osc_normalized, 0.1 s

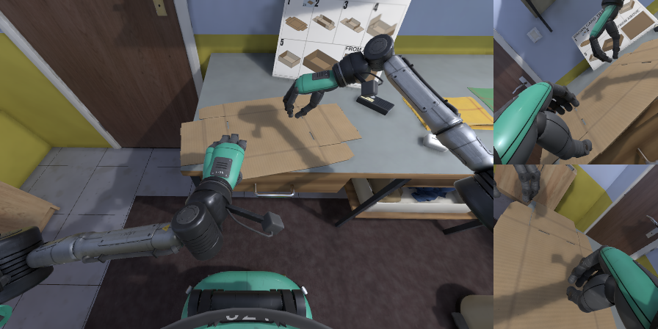R 594 -143 862, 4 19 -98, 21 96 19, 5, tips 15 39 123, 21 57 125, 4 59 125, -12 59 122, -27 61 109. L 421 21 855, 54 -8 -84, -83 13 -55, 58, tips 15 -10 125, 21 -83 125, 4 -84 125, -13 -84 122, -28 -86 109. Base. Head 0 44. Camera 167 0 1219, 57 0 -83, 0 -100 0

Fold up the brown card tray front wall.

[0.013, 0.003, -0.039, 0.004, 0.003, 0.039, 0.87, 0.000, 0.000, 0.000, -0.004, 0.014, -0.006, -0.002, 0.007, -0.001, 0.000, 0.000, 0.000, 0.000, 0.000, 0.000, -0.006, -0.015, -0.047, -0.007, -0.020, 0.005, -0.23, 0.000, 0.000, 0.000, 0.000, 0.000, 0.000, 0.000, 0.000, 0.000, 0.000, 0.000, 0.000, 0.000, 0.000, 0.000, 0.000, 0.000, 0.000, 0.000, 0.000]
